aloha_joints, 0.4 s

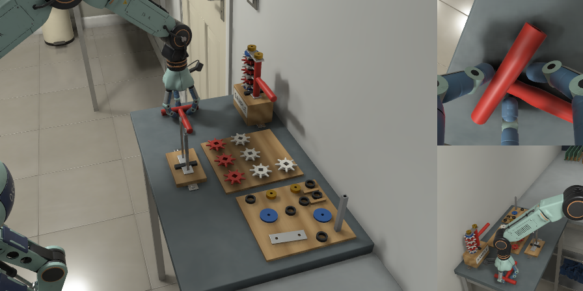R joints -17 47 76 -3 49 109, 564 175 15, 1 0 -100, 0 -100 0, 38, tips 0 -27 147, 23 13 147, -24 13 146. Torso joints 274. Base. Camera 326 -976 771, 24 76 -61, 95 -30 0
[-0.290, 0.825, 1.325, -0.054, 0.852, 1.898, 0.27, 0.000, -0.027, 0.147, 0.023, 0.013, 0.147, -0.024, 0.013, 0.146, 0.274, 0.000, 0.000, 0.000]

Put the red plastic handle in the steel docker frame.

[-0.290, 0.826, 1.326, -0.053, 0.849, 1.897, 0.17, 0.000, -0.020, 0.147, 0.016, 0.009, 0.147, -0.018, 0.010, 0.146, 0.274, 0.000, 0.000, 0.000]
